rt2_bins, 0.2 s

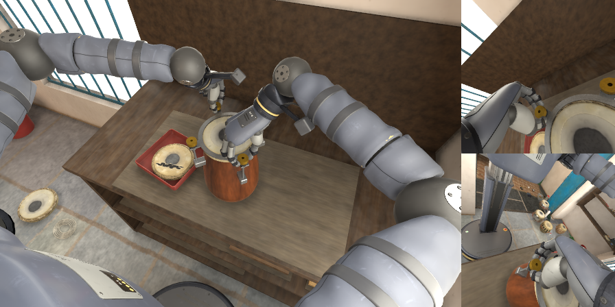R 470 -66 294, 0 -1 -100, -67 74 -1, 19, tips 14 30 124, 24 64 125, 6 63 126, -10 41 63, -21 39 57. L 610 80 295, 0 0 -100, -98 -21 0, 20, tips 15 -29 124, 24 -64 125, 6 -64 124, -9 -40 63, -21 -39 57. Base. Camera 143 -209 789, 53 29 -80, 43 -90 -4

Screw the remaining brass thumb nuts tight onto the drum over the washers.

0 128 127 128 127 129 51 245 128 129 128 128 127 127 128 127 127 128 128 126 128 129 127 128 128 128 127 127 52 242 128 127 128 128 130 128 128 128 128 128 128 127 128 128 126 128 128 128
